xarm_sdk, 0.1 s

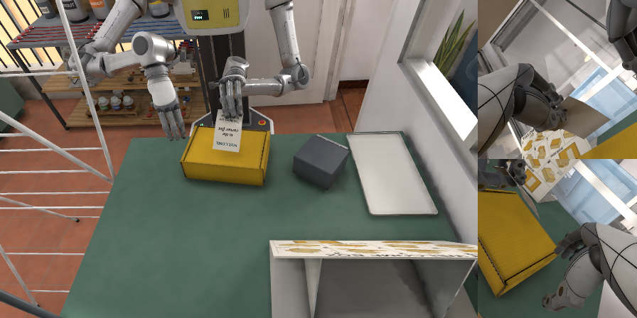R 659 -71 126, 9 3 -100, 94 32 9, 75, tips 11 6 133, 25 97 135, 6 97 135, -12 97 131. L 679 95 179, 89 9 -45, -46 8 -89, 0, tips 18 -44 133, 25 -56 135, 6 -56 135, -11 -50 130. Base. Camera 1301 173 690, -66 -7 -75, -3 100 -7
right.set_servo_cartesian([659.1, -70.5, 126.0, 174.8, 0.1, 108.8])
right.set_gripper_position(613)
right.move_thumb(11.3, 5.7, 133.5)
right.move_index(24.9, 96.8, 135.4)
right.move_middle(6.3, 96.6, 135.3)
right.move_ring(-11.8, 97.2, 131.4)
left.set_servo_cartesian([678.8, 95.4, 179.4, -116.9, 6.7, -87.6])
left.set_gripper_position(0)
left.move_thumb(17.6, -44.5, 133.4)
left.move_index(25.2, -56.2, 135.0)
left.move_middle(6.5, -56.4, 135.0)
left.move_ring(-11.2, -49.9, 130.1)
base.move(0.0, 0.0, 0.0)

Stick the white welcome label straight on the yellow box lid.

right.set_servo_cartesian([659.1, -70.6, 126.0, 174.8, 0.1, 108.8])
right.move_thumb(11.4, 6.7, 133.9)
right.move_middle(6.3, 96.0, 135.3)
right.move_ring(-11.8, 97.3, 131.4)
left.set_servo_cartesian([676.4, 75.6, 179.3, -117.2, 7.1, -86.1])
left.move_thumb(16.6, -57.5, 128.4)
left.move_index(23.3, -47.9, 131.6)
left.move_middle(5.8, -52.3, 133.0)
left.move_ring(-11.1, -49.5, 130.0)
